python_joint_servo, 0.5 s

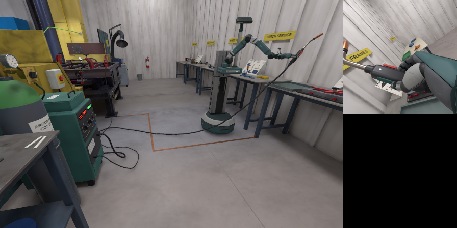R joints -45 32 98 -37 86, 562 546 1225, 14 99 -8, 99 -14 2, 35, tips 13 22 124, 18 71 125, 5 73 125. Torso joints 675. Base. Camera 2160 -1037 1296, -91 9 -41, 10 100 0
arm.servo_j([-0.781, 0.554, 1.718, -0.647, 1.506])
arm.gripper.move(0.035)
arm.move_thumb(0.013, 0.022, 0.124)
arm.move_index(0.018, 0.071, 0.125)
arm.move_middle(0.005, 0.073, 0.125)
torso.move(0.675)
base.move(0.000, 0.000, 0.000)

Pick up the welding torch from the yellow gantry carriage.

arm.servo_j([-0.784, 0.590, 1.710, -0.517, 1.395])
arm.gripper.move(0.020)
arm.move_thumb(0.017, 0.052, 0.115)
arm.move_index(0.021, 0.053, 0.120)
arm.move_middle(0.004, 0.064, 0.123)
